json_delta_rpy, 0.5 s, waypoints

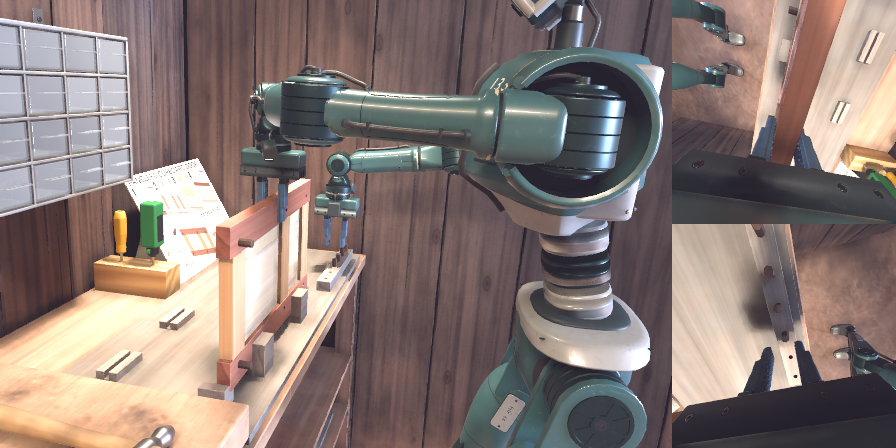R 455 -504 870, 1 1 -100, -100 1 -1, 30. L 496 -74 1035, 0 0 -100, 100 -2 0, 24. Base. Camera 191 906 1279, 18 -95 -24, -98 -20 5

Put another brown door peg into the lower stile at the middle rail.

{"right": {"position": {"x": -1.2, "y": -0.5, "z": -48.0}, "rotation": {"roll": -0.6, "pitch": 0.8, "yaw": 0.0}}, "left": {"position": {"x": 0.2, "y": 0.0, "z": -0.6}, "rotation": {"roll": 0.1, "pitch": -0.1, "yaw": 0.1}, "grip": 0.00}}
